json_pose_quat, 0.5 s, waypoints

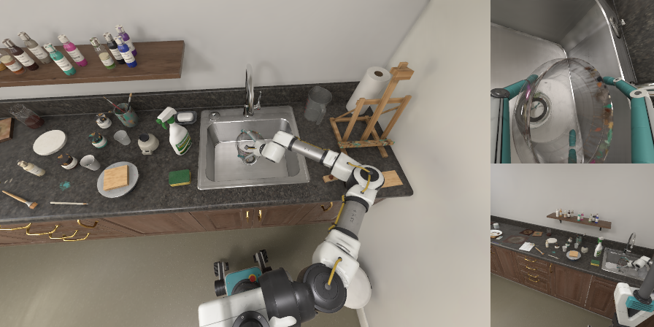R 759 -177 843, 71 25 -66, 60 -71 37, 152, tips 0 -84 200, 66 39 201, -74 44 200. Base. Camera 136 -23 1775, 47 -11 -88, -23 -97 0
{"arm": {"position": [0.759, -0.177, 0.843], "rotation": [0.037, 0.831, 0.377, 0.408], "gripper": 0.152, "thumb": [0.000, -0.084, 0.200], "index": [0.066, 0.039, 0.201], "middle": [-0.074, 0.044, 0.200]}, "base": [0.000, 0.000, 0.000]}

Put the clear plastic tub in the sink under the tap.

{"arm": {"position": [0.759, -0.177, 0.797], "rotation": [0.038, 0.831, 0.376, 0.408], "gripper": 0.137, "thumb": [-0.002, -0.067, 0.203], "index": [0.060, 0.034, 0.202], "middle": [-0.056, 0.024, 0.204]}}
